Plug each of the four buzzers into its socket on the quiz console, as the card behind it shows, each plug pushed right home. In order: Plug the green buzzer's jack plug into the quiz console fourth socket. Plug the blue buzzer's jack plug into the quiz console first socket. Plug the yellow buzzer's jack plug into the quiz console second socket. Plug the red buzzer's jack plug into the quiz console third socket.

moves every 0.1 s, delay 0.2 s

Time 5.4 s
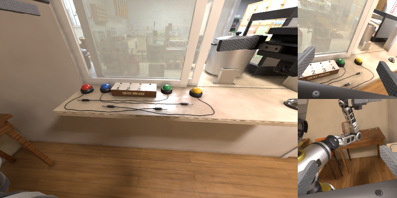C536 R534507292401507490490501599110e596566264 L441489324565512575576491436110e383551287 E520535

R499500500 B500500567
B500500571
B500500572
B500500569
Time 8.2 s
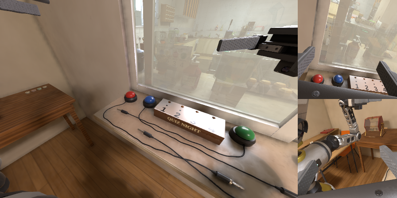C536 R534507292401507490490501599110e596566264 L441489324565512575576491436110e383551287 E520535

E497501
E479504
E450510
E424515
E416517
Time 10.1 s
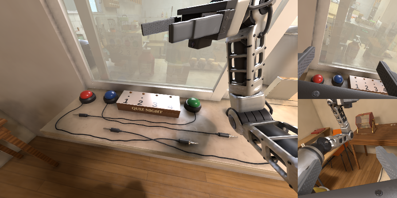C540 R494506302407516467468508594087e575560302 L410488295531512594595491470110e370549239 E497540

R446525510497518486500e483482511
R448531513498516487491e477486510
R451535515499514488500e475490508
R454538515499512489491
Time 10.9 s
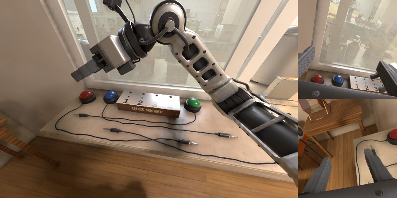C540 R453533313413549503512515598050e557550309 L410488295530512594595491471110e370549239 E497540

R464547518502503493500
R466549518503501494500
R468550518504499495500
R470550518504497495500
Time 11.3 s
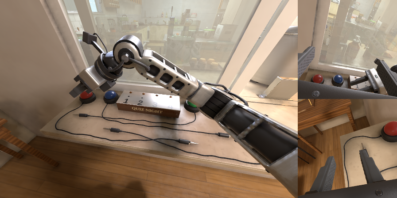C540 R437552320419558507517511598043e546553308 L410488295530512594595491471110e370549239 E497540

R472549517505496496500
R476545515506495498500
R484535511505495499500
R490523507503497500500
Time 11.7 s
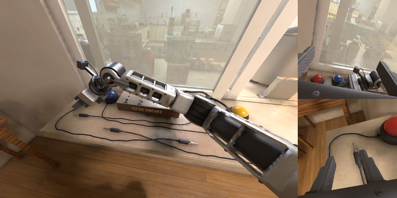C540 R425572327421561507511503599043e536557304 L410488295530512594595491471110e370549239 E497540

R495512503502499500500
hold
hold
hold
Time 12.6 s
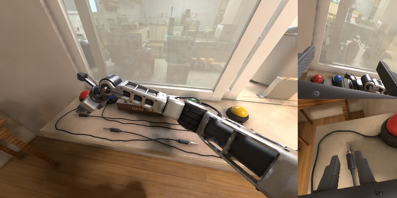C540 R421581329421561507508500600027e531560302 L410488295531512594595491470110e370549239 E497540

R494517501
R497511500
R499505500
hold
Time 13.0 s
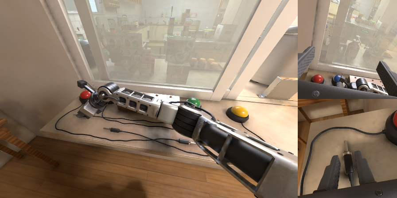C540 R417589330421561507508500600027e527562299 L410488295531512594595491470110e370549239 E497540

hold
R500500500500500499473
hold
hold
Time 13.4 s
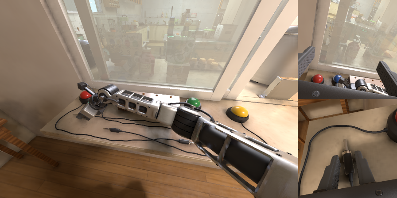C540 R417590330421561507509500600025e527562299 L410488295531512594595491470110e370549239 E497540

hold
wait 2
R502494501502497499500
R504486502505494497500
R511476503509490493500
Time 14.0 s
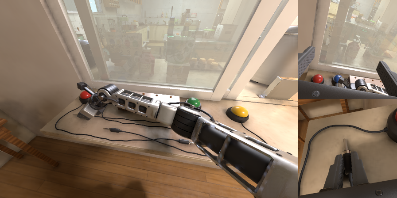C540 R418589330422562506507499600015e527562300 L410488295531512594595491470110e370549239 E497540

R518470503513487490500
R526467504515484488500
R533468504516482487500
R542471504517481486500
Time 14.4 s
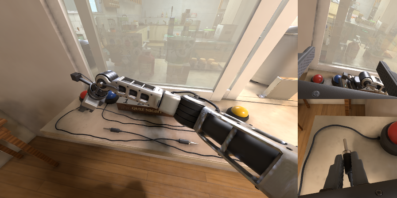C540 R425577331430571505488482598015e530551305 L410488295531512594595491470110e370549239 E497540

R548473503517481486500e527477511
R553476502517481486500
R557478502517481486500
R559481502517482486500
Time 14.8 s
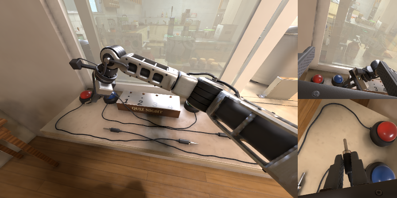C540 R444565333444582507457464583015e542541309 L410488295531512594595491470110e370549239 E497540

R561483502516482487500
R562487501516482487500
R562489501516483487500
R562491501516482486500
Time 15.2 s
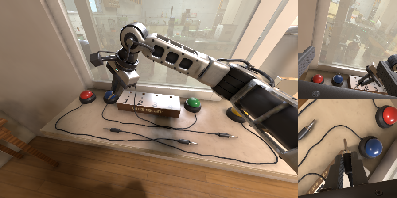C540 R470558333457589516430456557015e560533311 L410488295531512594595491470110e370549239 E497540

R562494501517482486500
R560497501517482486500
R557500501517482486500
R553502503517481486500
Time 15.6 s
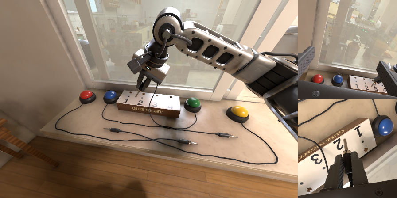C540 R496555334469591529411461525015e580530306 L410488295531512594595491470110e370549239 E497540

R548505503517481486500
R541509504517482486500
R533512505517482486500
R524515506516483487500
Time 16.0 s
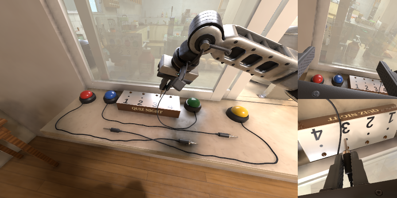C540 R516557335477586545403478491015e597530297 L410488295531512594595491470110e370549239 E497540

R517517508513486489500
R510515508509491493500
R505512506505494496500
R501506503
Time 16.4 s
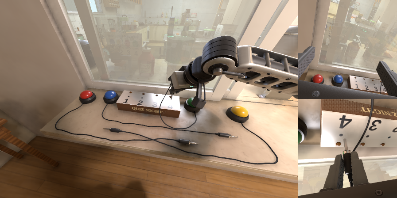C540 R524563338479580556405497469015e604534291 L410488295531512594595491470110e370549239 E497540

R500502501501500500500
hold
R500500500500500500500
hold
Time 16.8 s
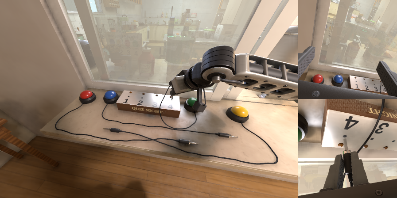C540 R525565339479579558406499467015e605534290 L410488295531512594595491470110e370549239 E497540

R500500500
R500501501
R498504504
R497507508501500499500
R497510506
R498511502
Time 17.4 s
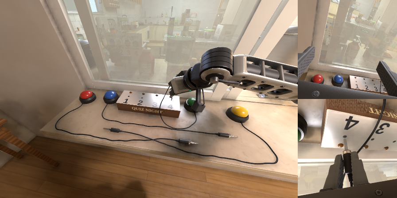C540 R524566341480579558406500467015e604535291 L410488295531512594595491470110e370549239 E497540

R500514500
R500518500
R500517500
R501523500
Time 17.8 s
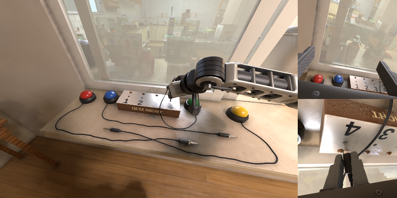C540 R524571342479578560406501467015e604538291 L410488295531512594595491470110e370549239 E497540

R501528500
R500523500
R500519501
R500511500
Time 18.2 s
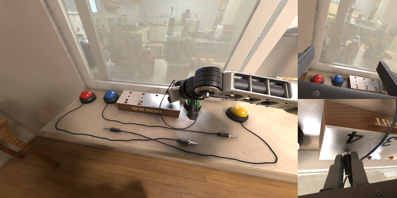C540 R524576342479577560406501467015e605540290 L410488295531512594595491470110e370549239 E497540

R500504501
R500497501
R500496501
hold
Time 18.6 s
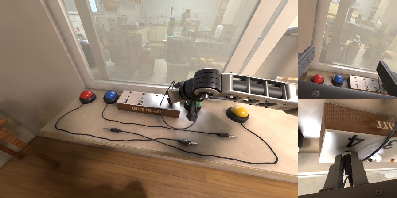C540 R524576341480578559406500467015e604540290 L410488295531512594595491470110e370549239 E497540

hold
hold
R500504501
R500511501
R500513501
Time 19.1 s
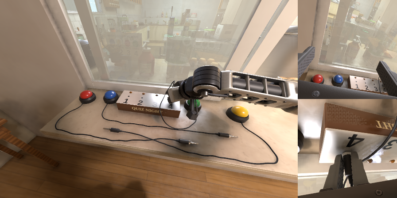C540 R524576341480579558406500467015e604540291 L410488295531512594595491470110e370549239 E497540

R500512501
R500507501
R500502501
R500501500
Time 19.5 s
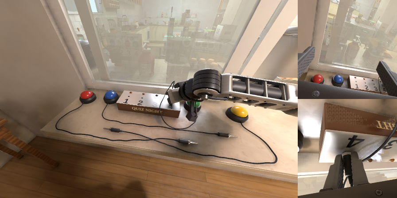C540 R524576342479577560406501467015e605540290 L410488295531512594595491470110e370550239 E497540

hold
hold
R500501501499500500519
hold
hold
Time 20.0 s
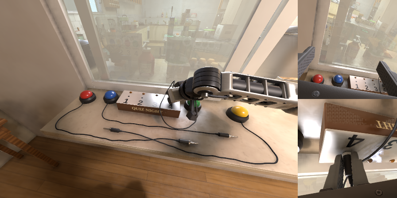C540 R524576341480578559406500467015e604540290 L410488295531512594595491470110e370549239 E497540

hold
R501496498
R502489495
R505478491499501500500 L505500501500501500496
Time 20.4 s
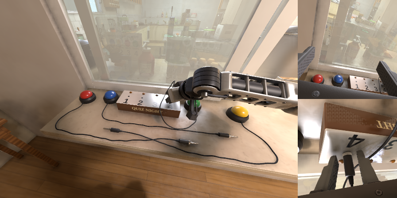C540 R524576341480579558406500467034e604540290 L410488295531512594595491470110e370549239 E497540

R509467487498503502500 L513499502500503500500
R512461486496508505500 L525499504501507499494
R513462486493513508500 L537500505503514498500
R513467488490518511500 L544502505504521497495
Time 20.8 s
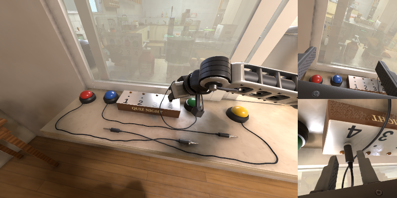C540 R527565337480579557405498470034e607534288 L413487296534512593594491467100e370548238 E497540

R513471491488521513500 L545504503505527497500
R513474492488522514500 L546507501506530498494
R513475493488522514500 L548511499507530499500
R514476493488522514500 L552515498507530500494
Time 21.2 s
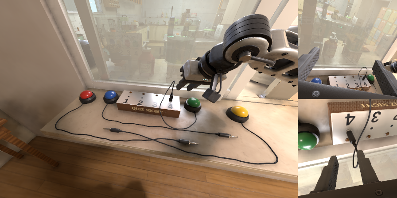C540 R532551332480584550402479498034e609529286 L432489298562505578578490439089e372553243 E497540

R515477494488522514500 L555518498508529502500
R515477495488522514500 L557522499508527504494e515513533
R515478495487522514500 L558526499508526505500
R515479496487522513500 L559529499507523507494
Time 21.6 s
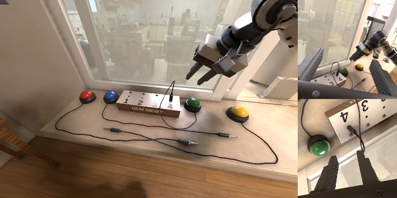C540 R538541329478588542414462534034e611526284 L454495297589500546546499411077e377559253 E497540

R514480496488522513500 L558531499507520509500
R514480496489522514500 L556533499506517510494
R514481497488523514500e506492490 L555535499505515511500
R514482498488522513500e505492491 L555536500503513513495
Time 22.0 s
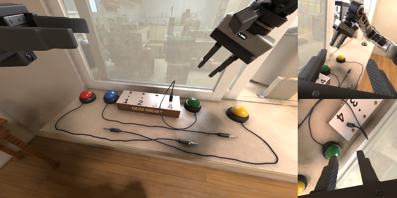C540 R544532327472590534439456566034e613524281 L479507297599506516515512402065e387562271 E497540

R512483498489520513500e504498494 L553537501502511514500
R510487498491516511500e504499494 L552539502501508516494
R507492499494512507500e502497496 L552539503500506517500
R504495500497507504500 L551540503498505518494
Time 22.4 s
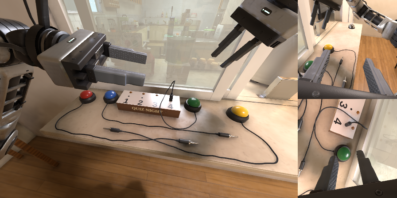C540 R550524326464589528472461588034e615522278 L502523297597524498494516402054e402560286 E497540

R501498500 L550541503496503520500
L549541504495501519495
R500500500500500500500 L549541504495500517500
L549541505495500513500
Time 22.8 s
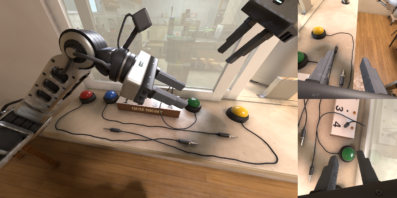C540 R551523326462588528482463591034e615521277 L524540298587549489483509402043e420554298 E497540

L550540505497499508500
L549540506499499504500
L549541507
L547541509
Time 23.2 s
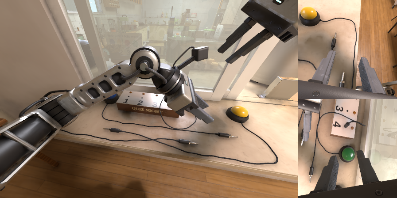C540 R551523326462588528482463591034e615521277 L545557299578561485481500402043e439555301 E497540

L544540510
L536534509
L525524507
L513514505
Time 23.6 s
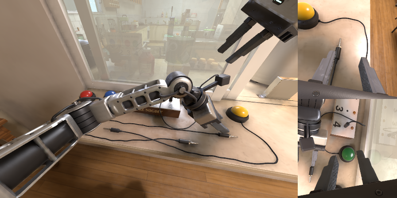C540 R551523326462588528482463591034e615521277 L564574302577562485481500402043e455560298 E497540

L505506503
hold
L500500501
hold
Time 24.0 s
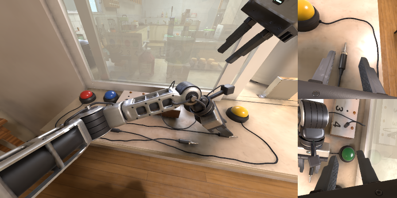C540 R551523326462588528482463591034e615521277 L569579304578562486482500402043e458561297 E497540

L501503501500500500484
L504507501500499500500
L507512500
L510517500
L510520500500499500500
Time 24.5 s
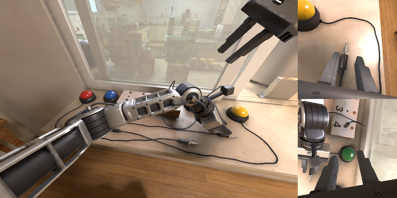C540 R551523326462588528482463591034e615521277 L571581304578562487483500401027e459562296 E497540

L508518499
L505513499
L502508499
hold
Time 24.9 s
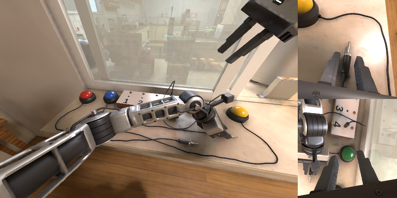C540 R551523326462588528482463591034e615521277 L574588304578562487484500401027e462564294 E497540

hold
L500500500500500500473
hold
hold
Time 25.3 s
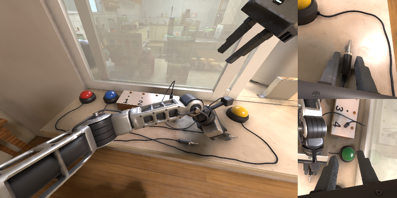C540 R551523326462588528482463591034e615521277 L574590304578562487484500401026e462565294 E497540

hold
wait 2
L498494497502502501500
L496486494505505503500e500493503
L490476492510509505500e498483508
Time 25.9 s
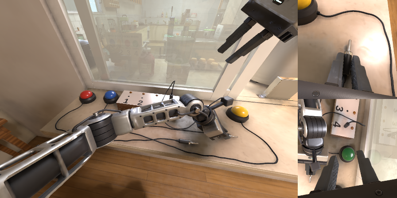C540 R551523326462588528482463591034e615521277 L574589303577562487483501402015e462564294 E497540

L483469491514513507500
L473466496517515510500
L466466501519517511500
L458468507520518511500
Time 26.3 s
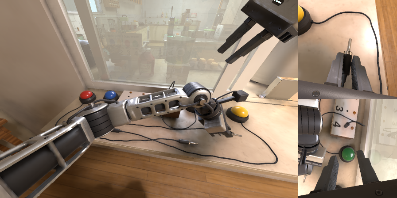C540 R551523326462588528482463591034e615521277 L567577300568572488465517408016e460554299 E497540

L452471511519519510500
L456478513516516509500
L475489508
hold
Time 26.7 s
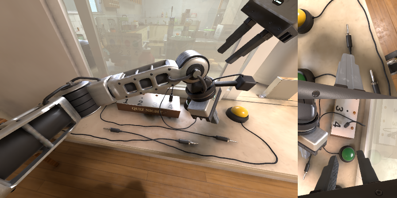C540 R551523326462588528482463591034e615521277 L549565304555583494441534427000e450541304 E497540

hold
L502501499497499499510
L505502497494497497523
L511504495488494494500
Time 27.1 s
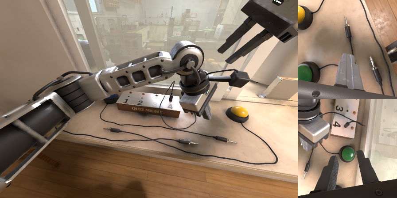C540 R551523326462588528482463591034e615521277 L547564305554584493439533428010e449540304 E497540

L516507494483491492514
L521511493480488491500
L525516493479487491505
L527522495480488492500
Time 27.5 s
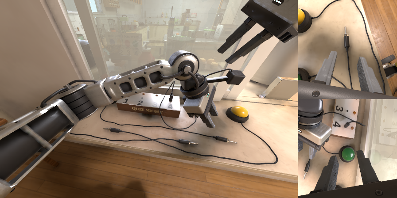C540 R551523326462588528482463591034e615521277 L554567302564575483452521415037e450549302 E497540

L526525497483489493500
L520522498488492495500
L512516500493495497500
L506508500497497499500
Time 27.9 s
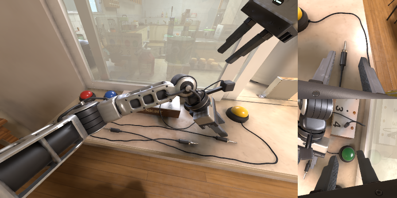C540 R551523326462588528482463591034e615521277 L564577301574563476468502405042e455560298 E497540

hold
hold
hold
L502504500500500500485
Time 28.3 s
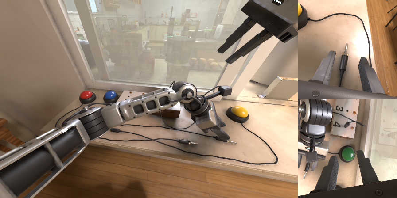C540 R551523326462588528482463591034e615521277 L566579301575562476470500405042e456561297 E497540

L504510499
L508516498
L509520498
L508519498
L506516499501500500500
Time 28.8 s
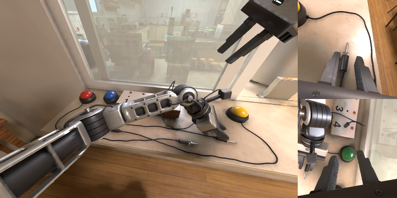C540 R551523326462588528482463591034e615521277 L568584300575562476470500405027e458564296 E497540

L503510499
L501505499
L500502500
hold
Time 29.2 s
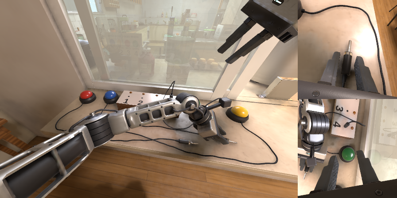C540 R551523326462588528482463591034e615521277 L570589300575562477470500405027e459566294 E497540

hold
L500500499500500500473
hold
L500500500
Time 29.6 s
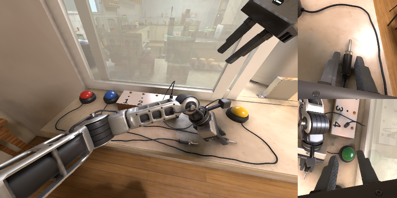C540 R551523326462588528482463591034e615521277 L570590300575562477470501405025e459566294 E497540

hold
hold
hold
L498493497502502501500
L495484493506505503500
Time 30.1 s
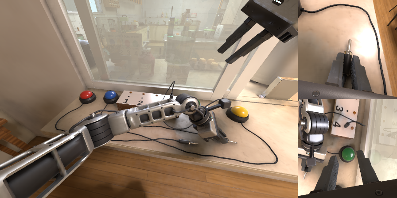C540 R551523326462588528482463591034e615521277 L570590299575562477470500405014e459566294 E497540

L488473491511510505500
L481466492516514507500
L470463498520516509500
L462464504521518510500
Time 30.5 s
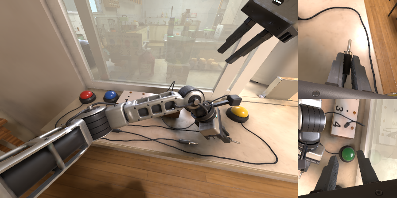C540 R551523326462588528482463591034e615521277 L565580296568570478457513410014e458557299 E497540

L454466511521518510500
L448469517521518510500
L444474522521518510500e468472506
L442478526520517509500e466477503
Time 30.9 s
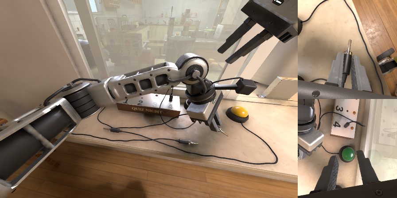C540 R551523326462588528482463591034e615521277 L547565300552584487434530432014e449541304 E497540

L441482528519516509500e460481500
L440485530519516509500e459482497
L441488532519516509500e458486494
L441491533519516509500e460492492
